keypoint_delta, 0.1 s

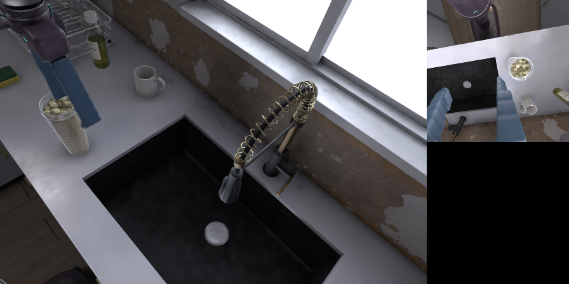R -280 479 459, 0 100 0, -70 0 71, 116. Camera 1714, 10 80 59, 99 -12 0

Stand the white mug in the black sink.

R500502503501501502501500502
